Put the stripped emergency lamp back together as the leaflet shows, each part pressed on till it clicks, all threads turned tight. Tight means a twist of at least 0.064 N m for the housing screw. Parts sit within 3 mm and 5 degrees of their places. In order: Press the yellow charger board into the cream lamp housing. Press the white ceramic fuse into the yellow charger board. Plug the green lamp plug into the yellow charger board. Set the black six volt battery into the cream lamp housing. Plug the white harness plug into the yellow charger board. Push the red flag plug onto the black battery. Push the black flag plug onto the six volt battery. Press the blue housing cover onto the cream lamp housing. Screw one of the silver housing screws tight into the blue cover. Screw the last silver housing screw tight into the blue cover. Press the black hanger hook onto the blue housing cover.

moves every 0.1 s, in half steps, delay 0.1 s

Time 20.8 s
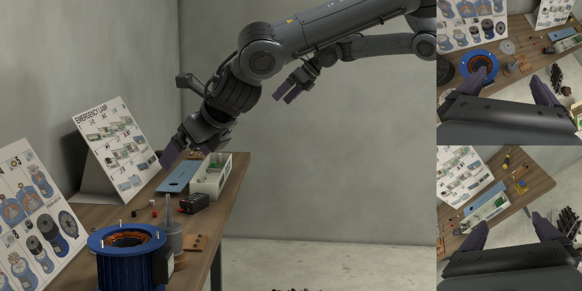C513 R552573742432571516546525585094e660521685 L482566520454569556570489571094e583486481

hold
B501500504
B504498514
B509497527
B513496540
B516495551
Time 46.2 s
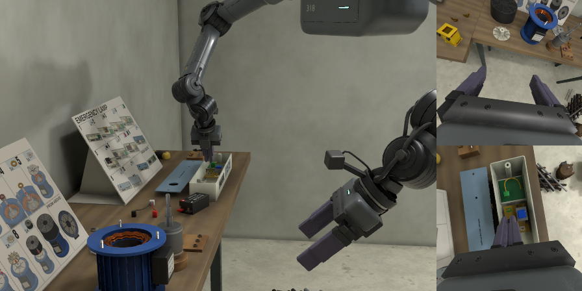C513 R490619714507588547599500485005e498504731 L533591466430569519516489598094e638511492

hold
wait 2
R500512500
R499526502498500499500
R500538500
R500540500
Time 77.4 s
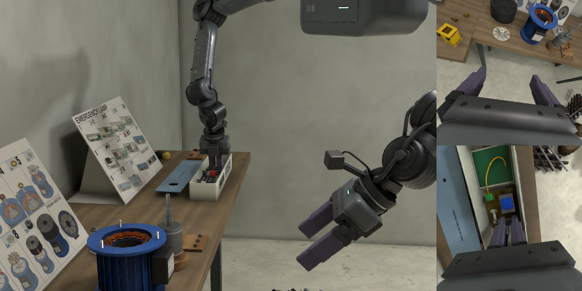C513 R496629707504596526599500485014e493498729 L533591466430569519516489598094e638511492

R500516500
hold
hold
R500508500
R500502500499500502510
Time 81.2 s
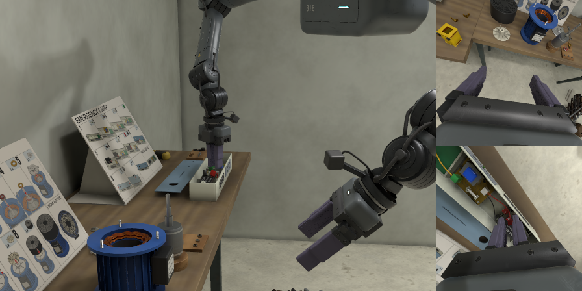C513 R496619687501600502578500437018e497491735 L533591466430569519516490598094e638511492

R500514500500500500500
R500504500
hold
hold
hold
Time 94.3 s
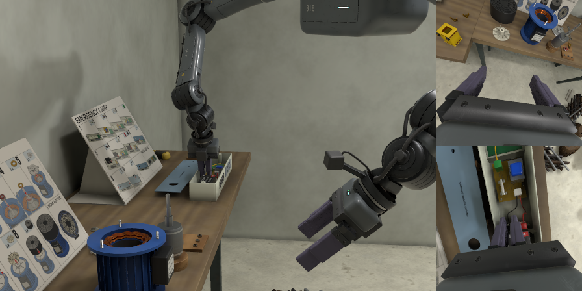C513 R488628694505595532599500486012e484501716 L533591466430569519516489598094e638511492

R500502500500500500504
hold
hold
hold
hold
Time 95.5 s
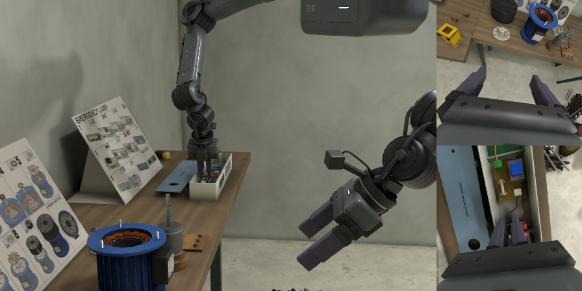C513 R488628694505595532599500486016e484501717 L533591466430569519516489598094e638511492

R496452505
R489434513500500500540
R466442537502502501540
R442460563503504499540
R430480575503504499540
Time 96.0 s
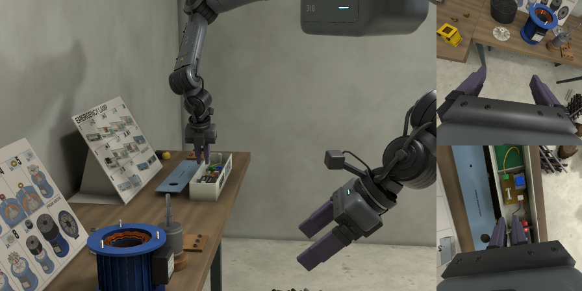C513 R483614700505595532599500485021e488491726 L533591466430569519516489598094e638511492

R432496576503504499540e509480516
R445514561502502501540
R460526543502502501537
R480530523
R494526506
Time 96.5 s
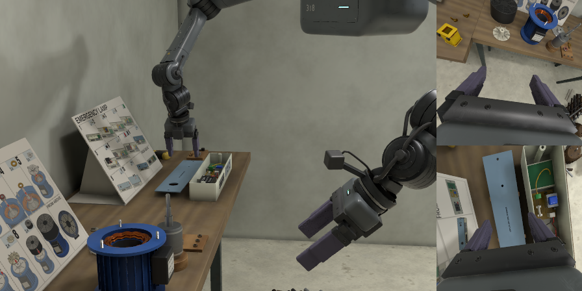C513 R467616716506594534598500482093e489491727 L533591466430569519516489598094e638511492

R501516498
hold
hold
hold
hold
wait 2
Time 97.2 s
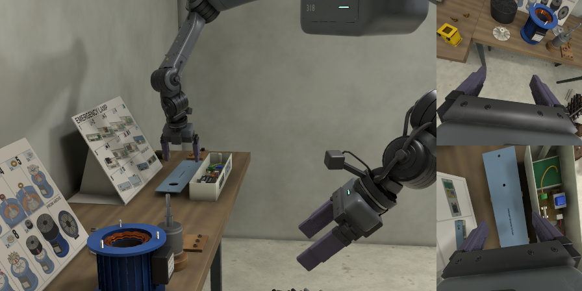C513 R467619716506594534598500482094e488492726 L533591466430569519516489598094e638511492

R500498500
hold
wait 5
R499508497493500502500
R499516496484500503500
R499530496471500505500
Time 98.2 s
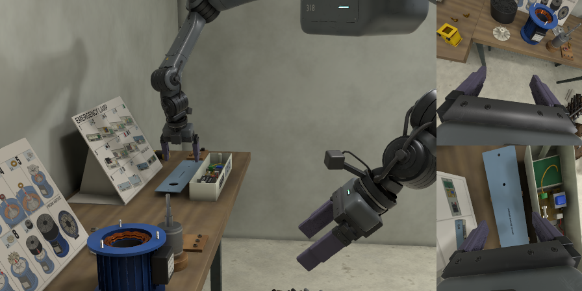C513 R467620715505595530598500482094e489492728 L533591466430569519516490598094e638511492

R497538490461500508500
R497538490463500508500
R496534492470498507500
R498528495482498504500
R501522498
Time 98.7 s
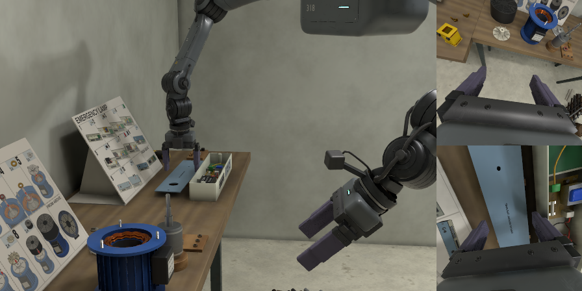C513 R467629714500600502598500482094e495493732 L533591466430569519516489598094e638511492

R501514498
hold
hold
hold
R500500500500500500460
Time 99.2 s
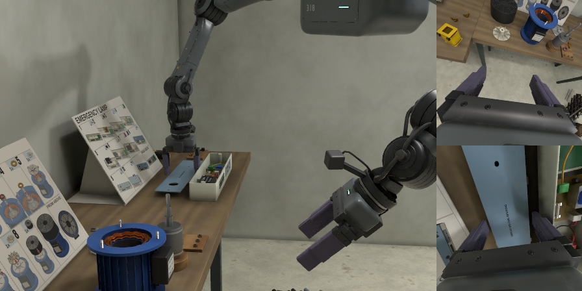C513 R467632713500600500598500483094e494494731 L533591466430569519516489598094e638511492

R500500500500500500460
R500500500500500500460
hold
R500500500500500500460
R500500500500500500490
R500500500500500500490
R500500500500500500490
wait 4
R500490500
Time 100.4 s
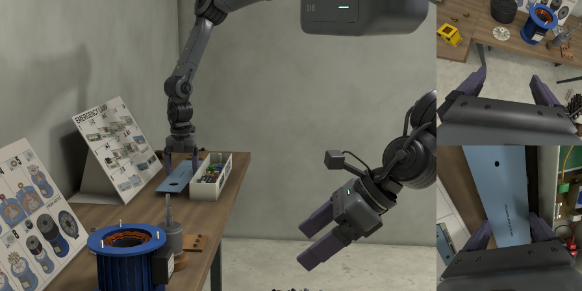C513 R467632713500600500598500483082e494494732 L533591466430569519516489598094e638511492

R500476500
R497452501
R503434499
R517424489
R532430475500498500500
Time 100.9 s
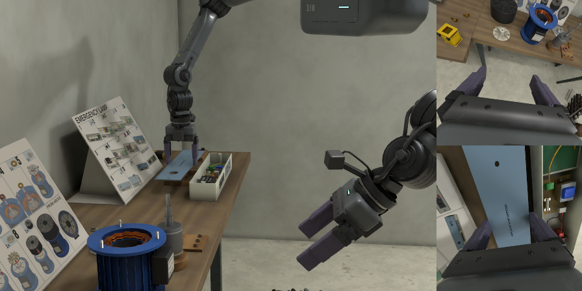C513 R468618712499600500598501483082e500486739 L533591466430569519516489598094e638511492

R546460465500496500500
R549494462499496497500
R534514474499496497500
R514520490500498500500
R500514500
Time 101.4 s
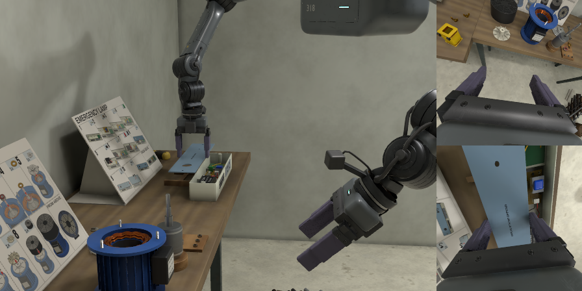C513 R478615705500600500599500486082e503484741 L533591466430569519516490598094e638511492

hold
R500500500
hold
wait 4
R511502499
R525504496
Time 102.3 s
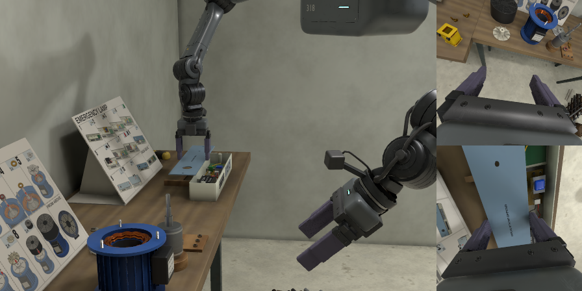C513 R478616705500600500599500486082e503485741 L533591466430569519516489598094e638511492

R547506493
R560510491
R558514492
R542516493
R523518495
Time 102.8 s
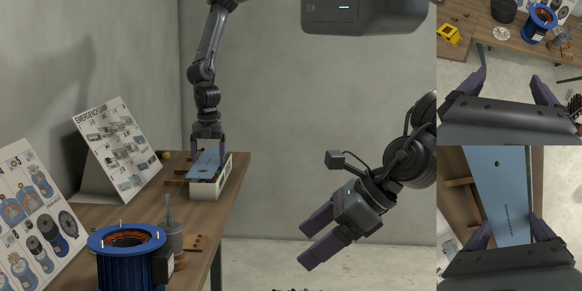C513 R492619704500600500599500485082e504485742 L533591466430569519516489598094e638511492

R507516498
R500508500
R499502502
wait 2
R500506500
R500512500
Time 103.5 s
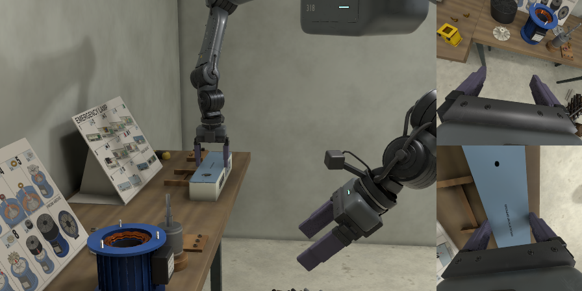C513 R493622703500600500599500485082e503487741 L533591466430569519516489598094e638511492

R500518500
R500522500
R500524500
hold
hold
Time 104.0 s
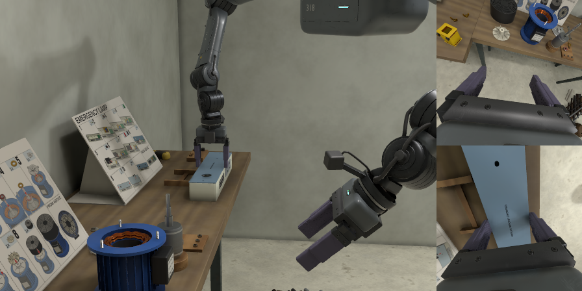C513 R493622703500600500599500485082e503487741 L533591467430569519516489598094e638511492

R499510502
R500502500502498501512
R500500500
hold
R500500500
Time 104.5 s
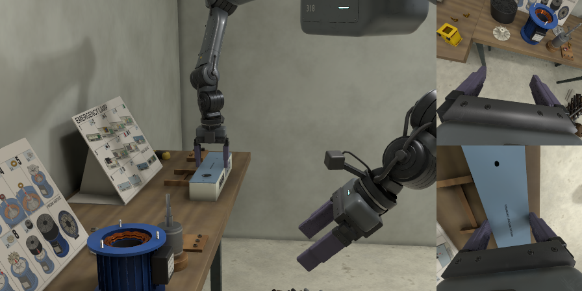C513 R493622703500600500599500486094e503487741 L533591466430569519516489598094e638511492

R500500500500500500500
hold
hold
R500488500
R501474503
R497458514503494503500
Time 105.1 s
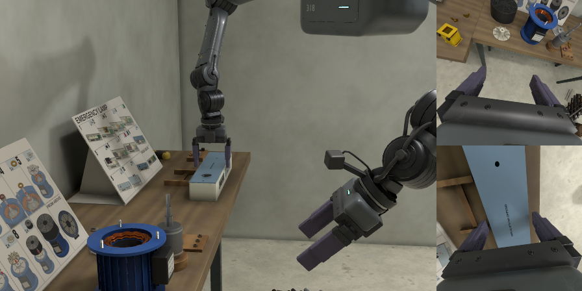C513 R493620703500600500599500486094e505485742 L533591466430569519516490598094e638511492

R493450532506486506460
R489460564514472509460
R483478593523458512460
R480490607527450514500
R479494616528446512460e538478517
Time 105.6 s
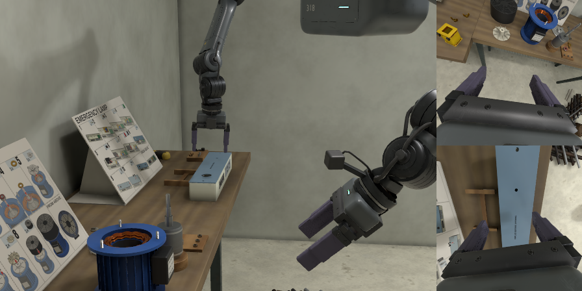C513 R490611719490599512599508512085e515477749 L533591466430569519516489598094e638511492

R480494618525446507460e538482517 Le502502501
R481494616522446499460
R482496614513446492464
R484498613507446486500
R487496612498446480500
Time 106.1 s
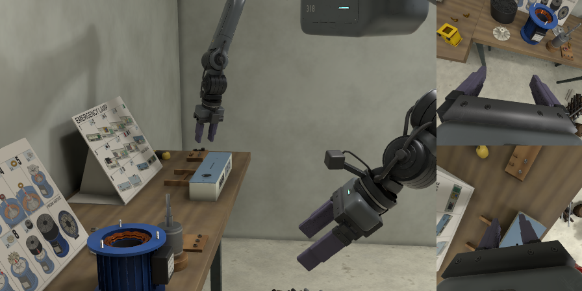C513 R484610751481596522580503560027e522472752 L533591466430569519516490598094e638511492

R486498607490446475500
R489500600486448474500
R490506590483452475500
R492520571485462482500
R492534552489472488500
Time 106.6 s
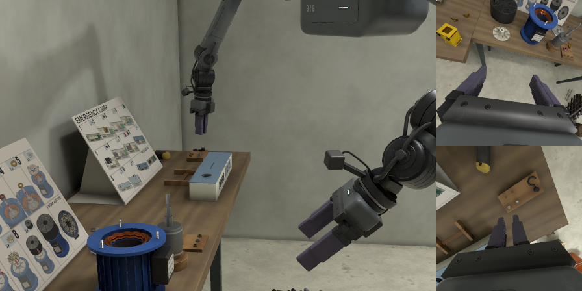C513 R481610779496600505542498591018e515478749 L533591466430569519516489598094e638511492

R497550528494484494500
R499558510497494497500
R501550503
R502534501
R501516503
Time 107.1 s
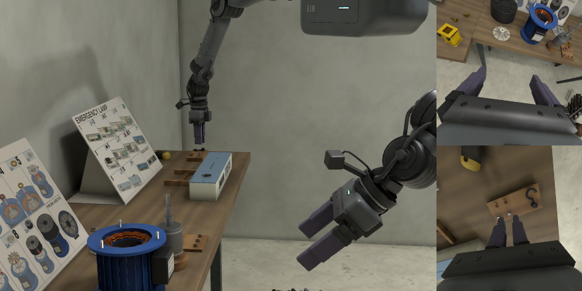C513 R480623784501600499533500595018e507493742 L533591466430569519516490598094e638511492

hold
hold
hold
hold
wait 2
R498508499
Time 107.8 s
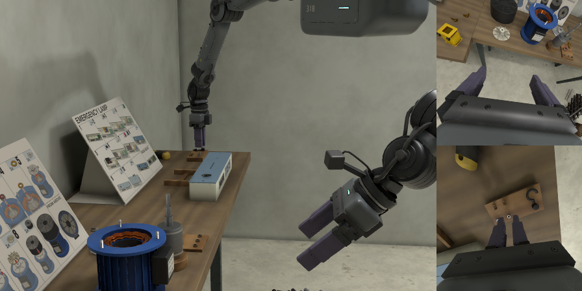C513 R480624784500600500533500594018e507494742 L533591466430569519516489598094e638511492

R498516499
R499522497
R498524499
R498522499
R501516498
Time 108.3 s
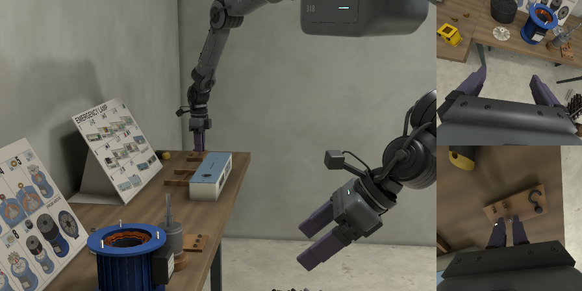C513 R480630784500600500533500594018e507501739 L533591466430569519516489598094e638511492

R502508501
hold
R500500500
R501502498500500500482
hold
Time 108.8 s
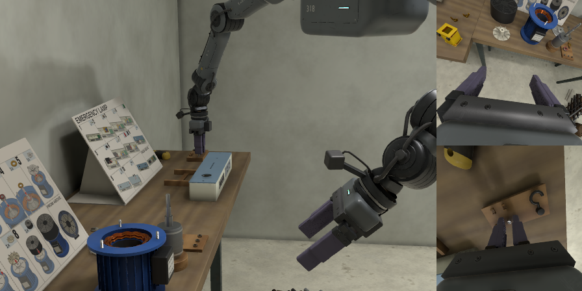C513 R480631784500600500533500594018e507502739 L533591466430569519516489598094e638511492

R500500500
hold
hold
hold
hold
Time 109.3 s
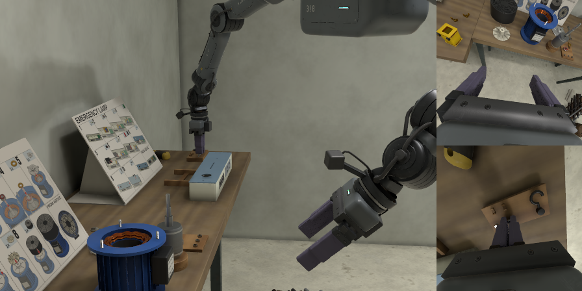C513 R480631784500600500533500594007e507502739 L533591466430569519516489598094e638511492

hold
R500486500
R500468500
R497440503
R500418500500496500500
R510412484500478500500
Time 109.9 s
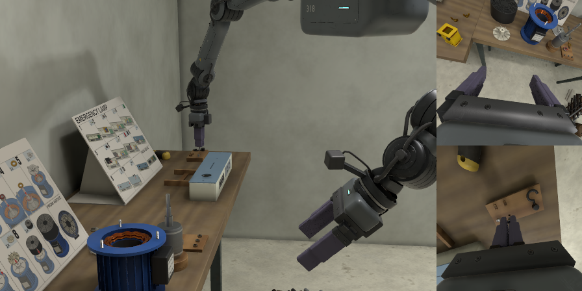C513 R480619784500600500532500595007e509488744 L533591466430569519516489598094e638511492

R519420464500456500500
R527446446498432499500
R531472435499414497500
R533490429501406498500
R533496429500404500500
